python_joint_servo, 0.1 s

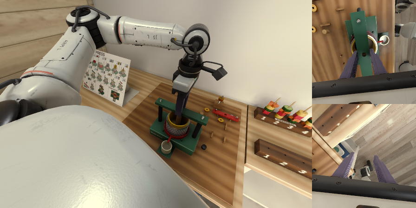R joints 122 46 -124 94 -69 79 69, 490 -279 205, 0 0 -100, -50 -87 0, 60. L joints 109 50 -103 112 -78 88 -15, 420 217 203, 0 0 -100, -97 -25 0, 36. Torso joints 378. Base. Head 46 45. Camera 127 59 550, 49 51 -71, 72 -69 0
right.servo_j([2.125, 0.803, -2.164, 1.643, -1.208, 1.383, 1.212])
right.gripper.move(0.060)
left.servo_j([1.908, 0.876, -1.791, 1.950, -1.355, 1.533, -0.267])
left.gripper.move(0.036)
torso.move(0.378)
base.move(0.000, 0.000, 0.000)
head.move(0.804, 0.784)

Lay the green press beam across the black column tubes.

right.servo_j([2.126, 0.803, -2.164, 1.643, -1.208, 1.383, 1.212])
left.servo_j([1.900, 0.877, -1.794, 1.953, -1.364, 1.526, -0.266])
left.gripper.move(0.022)
head.move(0.803, 0.782)
